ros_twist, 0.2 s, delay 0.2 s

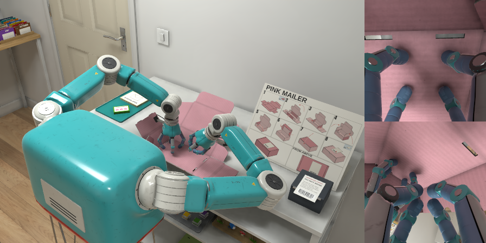R 427 -83 89, -2 59 -80, -99 8 8, 12, tips 0 -13 123, 12 0 123, 0 13 122, -13 0 122. L 453 50 15, -1 0 -100, 73 69 -1, 53, tips 0 33 123, 34 0 123, 0 -33 123, -33 0 123. Base. Camera -483 -709 968, 66 50 -56, 61 -79 1

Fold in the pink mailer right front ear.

right_twist: {linear: {x: -0.191, y: -0.113, z: -0.024}, angular: {x: 0.30, y: -0.86, z: 1.19}}
right_gripper: {position: 0.000}
right_thumb: {thumb_x: 0.000, thumb_y: 0.018, thumb_z: -0.013}
right_index: {index_x: -0.025, index_y: 0.000, index_z: -0.017}
right_middle: {middle_x: 0.000, middle_y: -0.028, middle_z: -0.013}
right_ring: {ring_x: 0.025, ring_y: 0.000, ring_z: -0.013}
left_twist: {linear: {x: 0.000, y: 0.000, z: 0.000}, angular: {x: 0.00, y: 0.00, z: 0.00}}
left_gripper: {position: 0.054}
left_thumb: {thumb_x: 0.000, thumb_y: 0.000, thumb_z: 0.000}
left_index: {index_x: 0.000, index_y: 0.000, index_z: 0.000}
left_middle: {middle_x: 0.000, middle_y: 0.000, middle_z: 0.000}
left_ring: {ring_x: 0.000, ring_y: 0.000, ring_z: 0.000}
cmd_vel: {linear: {x: 0.000, y: 0.000}, angular: {z: 0.00}}
